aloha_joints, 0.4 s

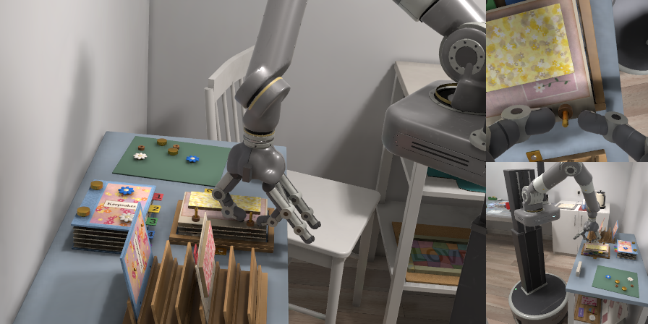R joints -3 55 52 126 -88 49 -102, 331 318 55, 0 0 -100, -95 -32 0, 22, tips 0 -24 158, 30 123 159, 0 21 160, -30 125 157. Torso joints 831. Base. Camera -428 1441 866, 51 -73 -45, -79 -60 7
[-0.057, 0.965, 0.911, 2.192, -1.535, 0.855, -1.777, 0.15, 0.000, -0.024, 0.158, 0.030, 0.123, 0.159, 0.000, 0.021, 0.160, -0.030, 0.125, 0.157, 0.831, 0.000, 0.000, 0.000]

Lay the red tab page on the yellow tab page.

[-0.021, 0.925, 0.989, 2.160, -1.393, 0.951, -1.984, 0.15, 0.000, -0.024, 0.158, 0.030, 0.125, 0.157, 0.000, 0.021, 0.160, -0.030, 0.125, 0.157, 0.831, 0.000, 0.000, 0.000]
